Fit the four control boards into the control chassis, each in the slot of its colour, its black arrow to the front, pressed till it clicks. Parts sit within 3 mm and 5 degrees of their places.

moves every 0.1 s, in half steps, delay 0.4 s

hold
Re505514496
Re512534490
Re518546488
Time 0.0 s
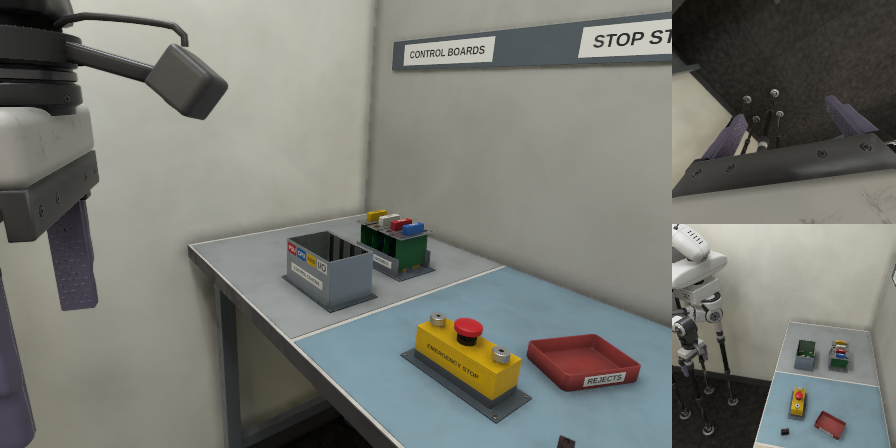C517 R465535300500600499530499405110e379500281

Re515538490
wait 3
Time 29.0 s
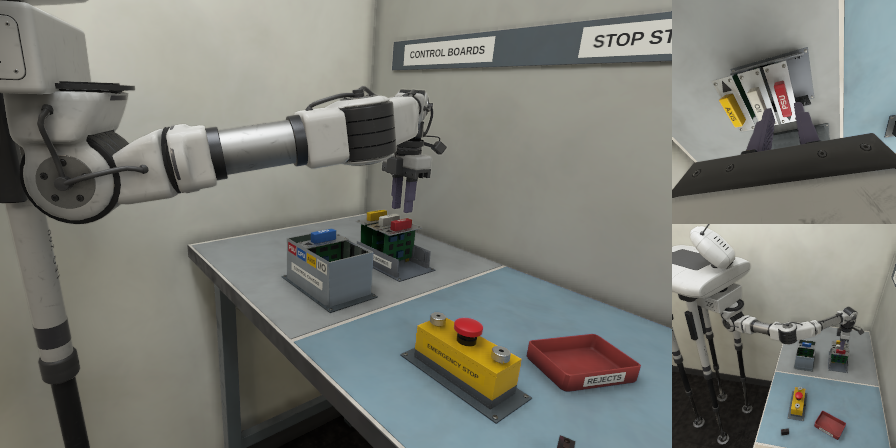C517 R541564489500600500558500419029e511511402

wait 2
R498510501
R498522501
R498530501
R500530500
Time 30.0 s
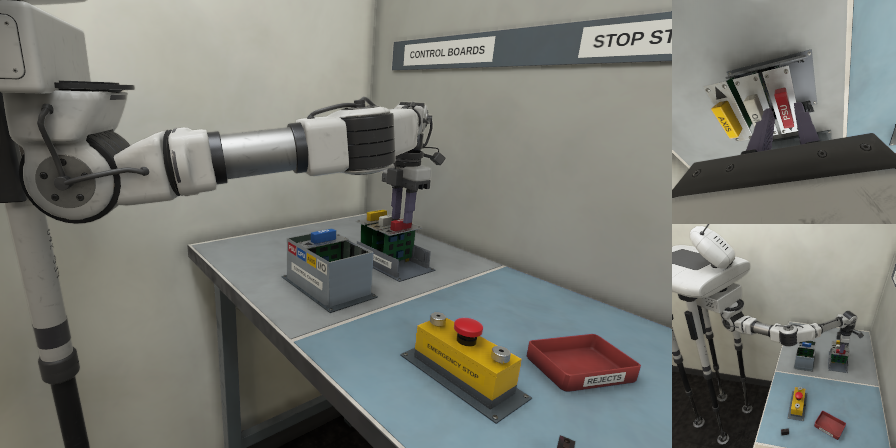C517 R541570489500600500559500419029e511514403

hold
R500500500500500500471
hold
hold
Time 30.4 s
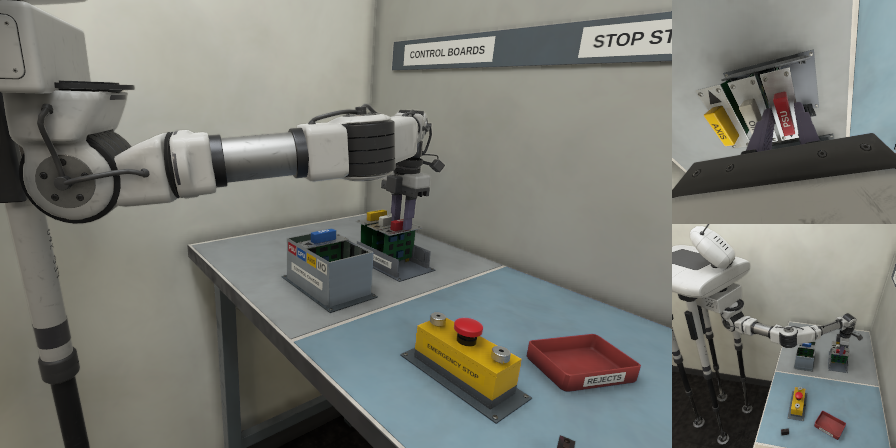C517 R541574489500600500559500419029e512517403

hold
hold
hold
hold
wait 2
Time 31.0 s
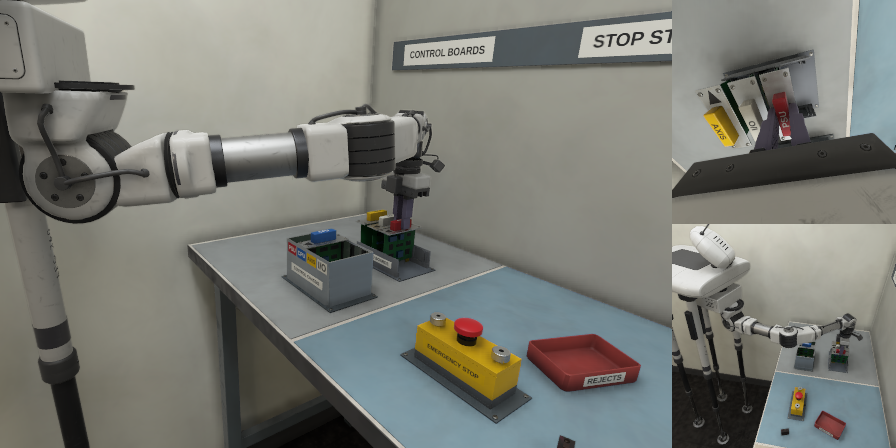C517 R542574489500600500559500419015e512517403

hold
R500482500
R500460500
R500436500e494464502
R500420500e491452505
R497404500
R490398498
R470404488
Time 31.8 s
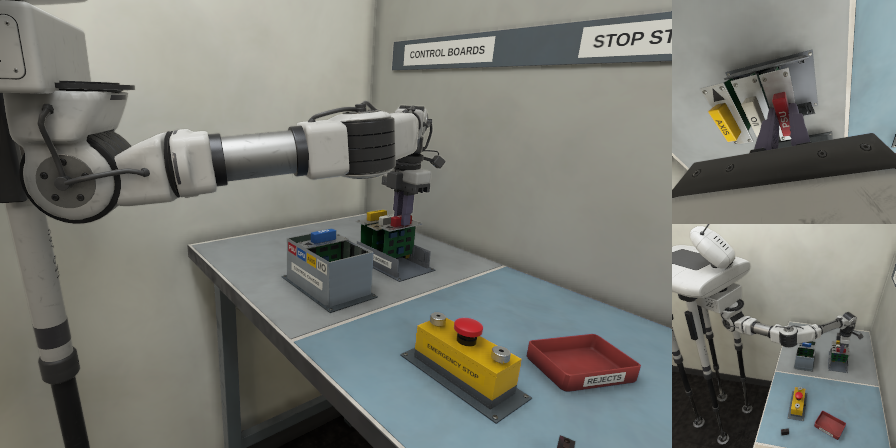C517 R541568489500600500559500419015e511513403

R444420478e497456464
R420450467e502464445
R403478460e505476437
R397496457e505486437
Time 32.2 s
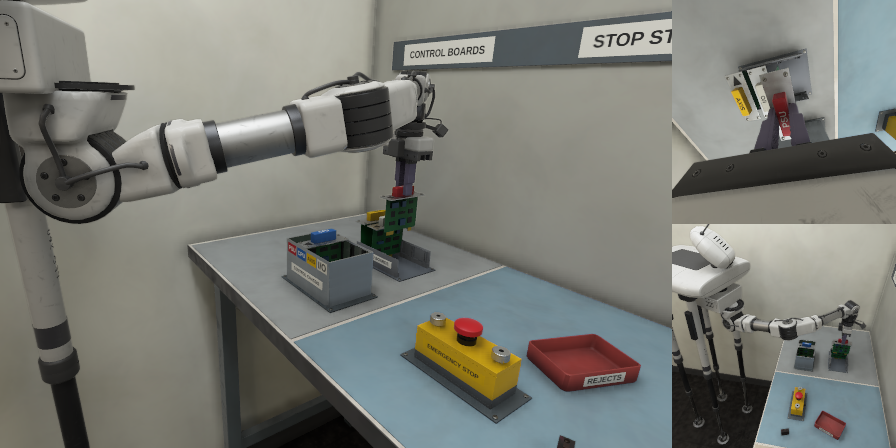C517 R541551489500600500559500419015e509505404

R395500459e505492445
R395502459e501490453
R398506459e499490460
R406518463e501498466
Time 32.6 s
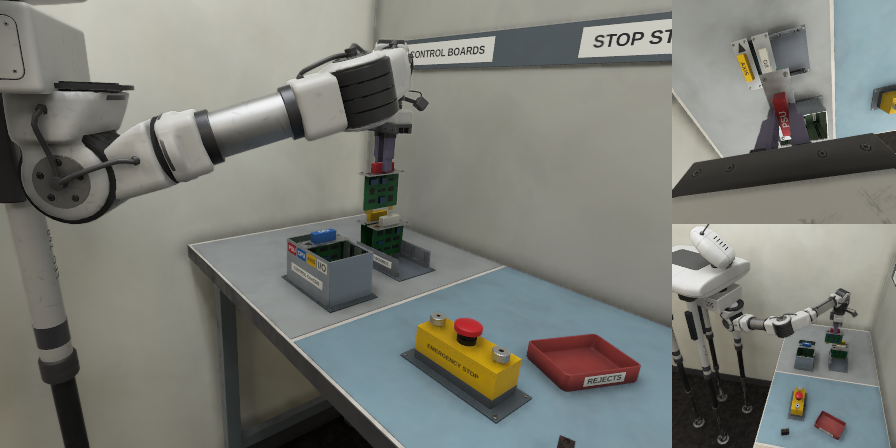C517 R522539481501600500559500419015e510497391

R418532468e504508476
R447542479e504512486
R474542490
R493526498500500500500
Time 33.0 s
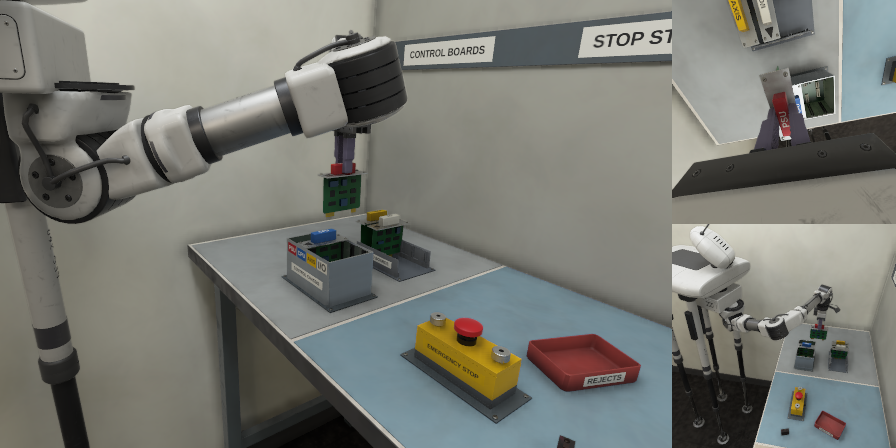C517 R501540473501600500559500419015e510495382

hold
hold
hold
R500500500
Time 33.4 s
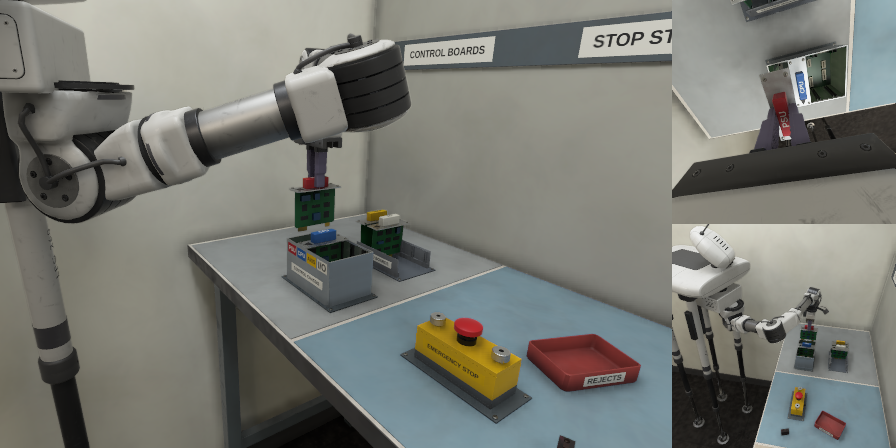C517 R491548469500600500559500419015e511498380

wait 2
R500510500
R498522501
R498526501
R500526500
R500528500
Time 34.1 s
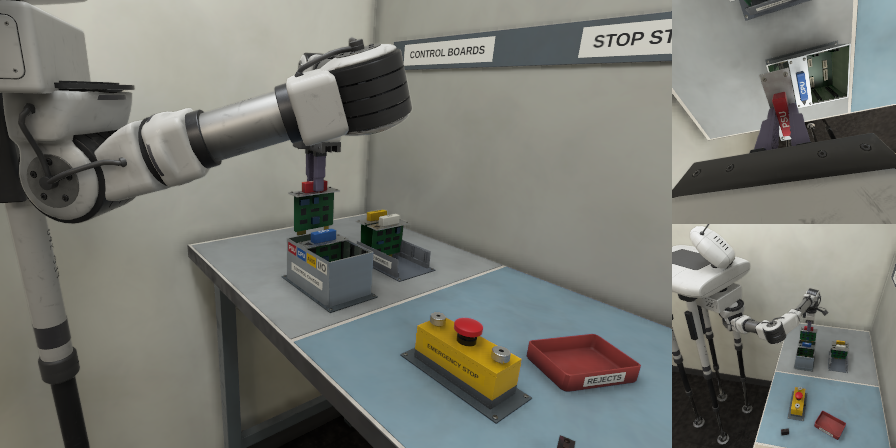C517 R491549469500600500559500419015e511498380

R500532500
R500534500
R500536500
R501540502e503512503
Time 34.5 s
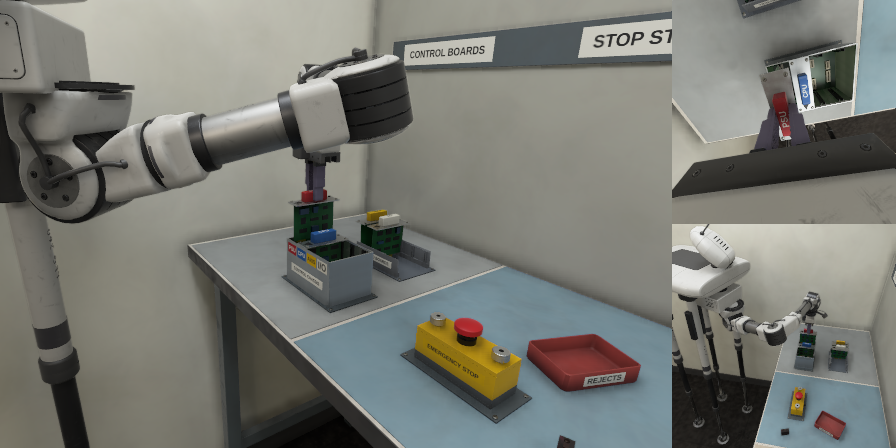C517 R491554469500600500559500419015e512500380

R498540501
R500538500
R500538500
R500532500
